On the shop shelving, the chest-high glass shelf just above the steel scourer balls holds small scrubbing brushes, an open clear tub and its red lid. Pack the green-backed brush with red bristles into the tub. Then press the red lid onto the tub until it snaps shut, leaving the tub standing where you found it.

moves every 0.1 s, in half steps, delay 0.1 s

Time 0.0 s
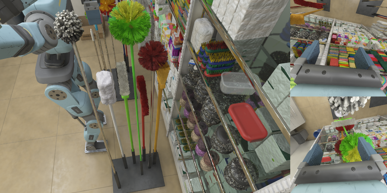C553 R460592403500600500483500599094e389571337 L496595492500600500483500599094e454571580

hold
R517498504510500496500
R544496507525500489500
R570496507539502484500
R592496504551504482500
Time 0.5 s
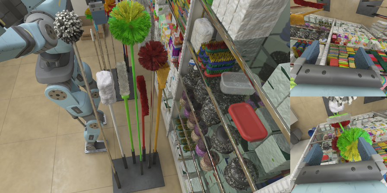C553 R468591405507598517483484597094e394576333 L495595492500600500483500599094e454571580

R599498497559510482500e542570466
R597502491559516485500
R594508486557520489500
R592516480556524493500
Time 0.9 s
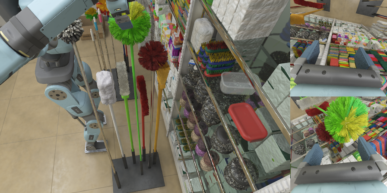C553 R490592403521581555490446583094e403592326 L496595491500600500483500599094e454571580

R589526471555526499500
R588536464554528503500
R590548457552534507500
R592562453553538512500
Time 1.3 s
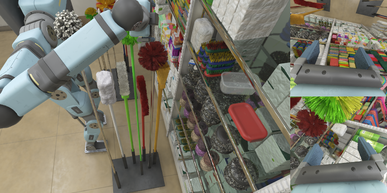C553 R509600395535554577507417555094e410615321 L496595492500600500483500599094e454571580

R585574451553538514500e542674502
R576580453547536517500e533664513
R567588451543536521500e514636519
R556590455540536521500e493602517
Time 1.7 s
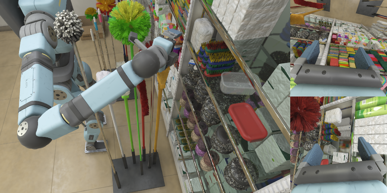C553 R527617384552530580529406516094e417648323 L496595491500600500483500599094e454571580

R549606453540538524500
R545620452542540527500
R538628453541538528500
R530626455537536526500e464554514
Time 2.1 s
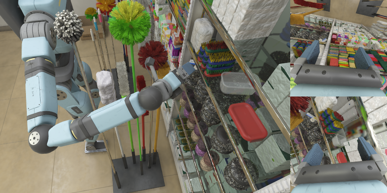C553 R537643374569518570546415476094e411667327 L495595492500600500483500599094e454571580

R518624460534536526500
R506622465531534526500
R496618469527532524500
R492608473526530523500
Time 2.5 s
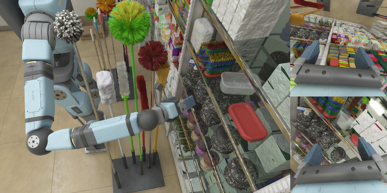C553 R539670365582517554551434444094e402676329 L496595492500600500483500599094e454571580

R487610474526528523500
R480620472525530526500
R469622471525534526500e462480488
R462620475526534523500e470468484
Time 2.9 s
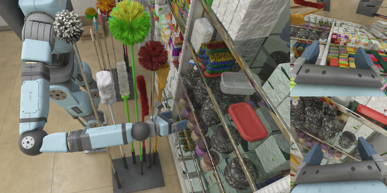C553 R534696359589524538545457422094e394676329 L496595491500600500483500599094e454571580

R453622475526536523500
R442630474525538526500
R435626475524538524500
R433612476521536521500
